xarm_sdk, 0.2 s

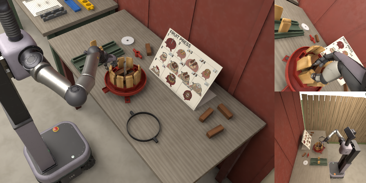R 431 -204 189, 1 -1 -100, 99 14 1, 29, tips 12 19 105, 20 60 106, 5 60 105, -8 34 56. Base. Camera -82 -1151 1245, 38 52 -77, 81 -59 0
arm.set_servo_cartesian([430.9, -204.0, 189.0, 179.3, 0.8, 97.9])
arm.set_gripper_position(309)
arm.move_thumb(12.3, 18.6, 104.5)
arm.move_index(20.0, 60.5, 105.8)
arm.move_middle(5.5, 60.4, 105.4)
arm.move_ring(-8.1, 33.7, 55.5)
base.move(0.0, 0.0, 0.0)

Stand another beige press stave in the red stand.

arm.set_servo_cartesian([440.9, -159.1, 206.6, 180.0, 0.7, 108.7])
arm.move_thumb(12.4, 18.2, 104.5)
arm.move_index(20.0, 60.7, 105.8)
arm.move_ring(-8.1, 33.7, 55.3)
base.move(0.2, -0.1, 0.0)
